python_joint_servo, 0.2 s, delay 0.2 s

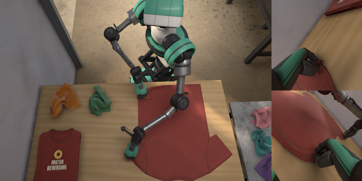R joints 76 7 -96 102 56 -50 18, 308 206 815, 1 0 -100, 12 99 1, 0, tips 17 45 120, 21 59 124, 4 59 124, -12 57 122, -28 59 109. L joints 39 48 -18 71 32 -62 33, 600 517 815, 1 -1 -100, -84 -54 -1, 0, tips 16 -47 120, 21 -61 125, 4 -59 124, -12 -57 122, -28 -59 109. Torso joints 236. Base. Camera 637 665 2176, -20 -35 -92, -87 50 0
right.servo_j([1.327, 0.120, -1.680, 1.775, 0.969, -0.879, 0.316])
right.gripper.move(0.000)
right.move_thumb(0.017, 0.045, 0.120)
right.move_index(0.021, 0.059, 0.124)
right.move_middle(0.004, 0.059, 0.124)
right.move_ring(-0.012, 0.057, 0.122)
right.move_little(-0.028, 0.059, 0.109)
left.servo_j([0.675, 0.845, -0.306, 1.232, 0.552, -1.091, 0.575])
left.gripper.move(0.000)
left.move_thumb(0.016, -0.047, 0.120)
left.move_index(0.021, -0.061, 0.125)
left.move_middle(0.004, -0.059, 0.124)
left.move_ring(-0.012, -0.057, 0.122)
left.move_little(-0.028, -0.059, 0.109)
torso.move(0.236)
base.move(0.000, 0.000, 0.000)

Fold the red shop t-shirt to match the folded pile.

right.servo_j([1.325, 0.106, -1.682, 1.757, 0.972, -0.880, 0.312])
right.move_thumb(0.019, 0.064, 0.111)
right.move_index(0.020, 0.043, 0.119)
right.move_middle(0.004, 0.052, 0.121)
right.move_ring(-0.012, 0.054, 0.122)
right.move_little(-0.028, 0.057, 0.109)
left.servo_j([0.670, 0.844, -0.309, 1.233, 0.551, -1.096, 0.576])
left.move_thumb(0.018, -0.066, 0.111)
left.move_index(0.020, -0.043, 0.119)
left.move_middle(0.004, -0.052, 0.122)
left.move_ring(-0.012, -0.056, 0.122)
left.move_little(-0.027, -0.057, 0.109)
